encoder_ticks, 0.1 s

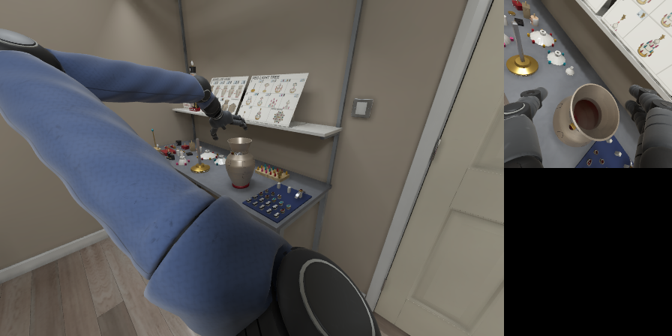R joints 119 4 88 102 34 1 -63, 503 -1021 1071, 5 -81 -58, -86 -33 39, 143, tips 0 -84 177, 15 82 178, -15 81 178. Torso joints 432. Base. Head -72 22. Camera 84 -94 1284, 28 -88 -38, -95 -31 0
3403,2090,3050,3211,2431,2054,1326,143,0,-84,177,15,82,178,-15,81,178,432,0,0,2048,1227,2302

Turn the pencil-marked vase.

3493,2177,3049,3082,2560,2226,1279,143,0,-84,177,15,82,178,-15,82,178,432,0,0,2048,1228,2302
